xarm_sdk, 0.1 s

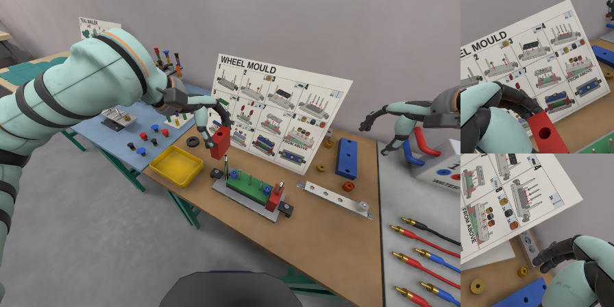R 439 -334 1051, 0 1 -100, 100 0 0, 65, tips 12 1 104, 20 78 105, 5 78 105. L 438 28 1063, -20 -36 -91, -88 47 1, 49, tips 13 -7 105, 20 -69 105, 5 -69 105. Base. Head 1 39. Camera 180 0 1303, 64 1 -77, 1 -100 0
right.set_servo_cartesian([439.3, -334.4, 1050.8, -179.9, -0.5, 89.8])
right.set_gripper_position(684)
right.move_thumb(12.5, 0.6, 104.1)
right.move_index(19.7, 77.9, 105.4)
right.move_middle(5.3, 78.2, 105.1)
left.set_servo_cartesian([437.9, 28.0, 1063.0, 179.7, -24.5, -118.0])
left.set_gripper_position(520)
left.move_thumb(13.1, -7.4, 104.8)
left.move_index(19.7, -69.3, 105.3)
left.move_middle(5.2, -69.5, 105.3)
base.move(0.0, 0.0, 0.0)
head.move(0.6, 38.7)

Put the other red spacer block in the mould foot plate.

right.set_servo_cartesian([439.1, -334.5, 1050.9, -179.9, -0.6, 89.9])
right.set_gripper_position(683)
right.move_thumb(12.4, -0.3, 104.4)
right.move_index(19.7, 78.6, 105.4)
right.move_middle(5.2, 78.6, 105.1)
left.set_servo_cartesian([438.3, 16.4, 1054.9, 180.2, -25.8, -119.5])
left.set_gripper_position(362)
left.move_thumb(16.7, -50.6, 90.6)
left.move_index(17.8, -45.5, 100.3)
left.move_middle(4.6, -47.7, 98.9)
base.move(0.0, -0.1, 0.0)
head.move(0.7, 38.7)
